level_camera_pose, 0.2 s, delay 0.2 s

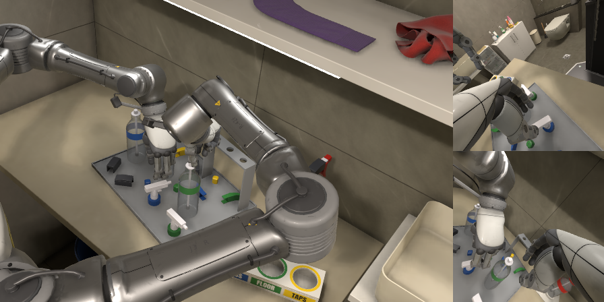R 5 722 867, 2 99 11, 37 -11 92, 26, tips 15 29 134, 25 72 135, 7 71 136, -11 43 71. L -105 836 941, -6 99 10, -51 -12 85, 36, tips 14 -25 134, 25 -77 136, 7 -77 135, -11 -44 71. Base. Camera 976, 6 63 78, 99 -10 0
R501681467502599511537489592026t500500500i500500500m500500500r500500500 L474709485494599510449488585036t500500500i500500500m500500500r500500500 B500500500

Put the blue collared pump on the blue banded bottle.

R501681467502599510537490592026r500500499 L474715485494599511453488587035
